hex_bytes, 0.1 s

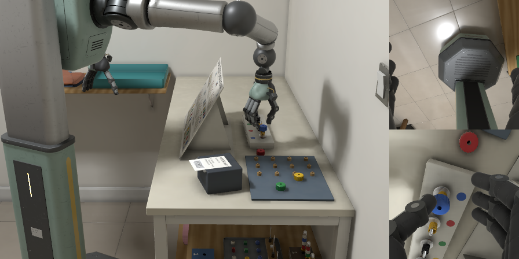R 233 613 1614, 0 100 0, -93 0 -37, 39, tips 0 -29 145, 23 27 147, 0 28 146, -23 28 147. L -408 609 2006, 0 100 0, 90 0 -44, 126, tips 0 76 145, 23 -74 147, 0 -74 147, -23 -74 147. Base. Camera 721, 0 37 93, 100 1 0

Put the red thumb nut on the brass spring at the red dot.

88682582B8018019EDAFB800800800800800800800800800800800800800800800800800800000800800800800800800800800800800800800800800800
